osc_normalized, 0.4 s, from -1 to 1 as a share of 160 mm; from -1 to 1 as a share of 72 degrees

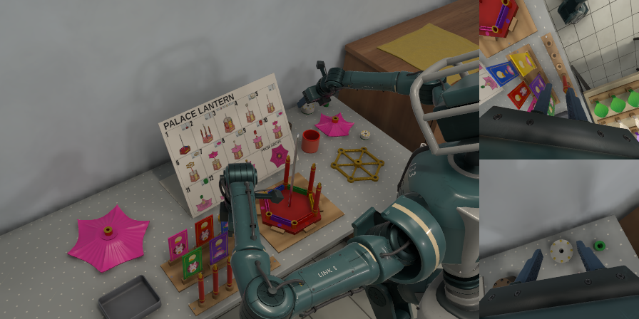R 715 -338 42, 57 -15 -81, -26 -97 -1, 66. L 360 356 177, 0 -1 -100, -69 72 -1, 29. Base. Camera -202 918 1175, 52 -52 -68, -69 -72 2

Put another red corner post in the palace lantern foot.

[0.000, 0.000, 0.000, 0.000, 0.000, 0.000, -0.20, 0.003, 0.148, -0.107, 0.002, -0.003, 0.010, 0.48, 0.000, 0.000, 0.000]
